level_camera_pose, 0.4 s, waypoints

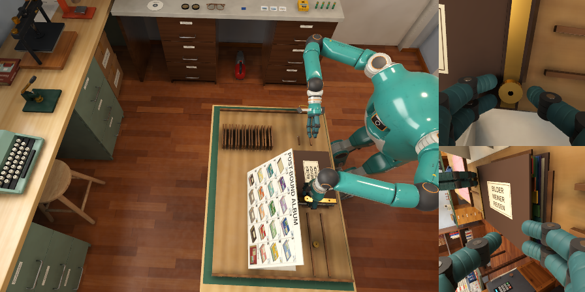R 449 1090 652, -2 51 -86, 3 86 51, 20, tips 0 -19 145, 12 18 147, -12 18 146. L 386 1125 353, -1 100 0, 3 0 -100, 30, tips 0 24 146, 12 -23 147, -12 -23 147. Base. Camera 2002, 0 88 48, 100 0 0
R612772413498551414503586551020t500500500i500500500m500500500 L596781338499600500503500400030t500500500i500500500m500500500 B500500500

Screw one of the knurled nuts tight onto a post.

Rt500501500 L597782338500600500563500422014t500490500i500508500m500509500
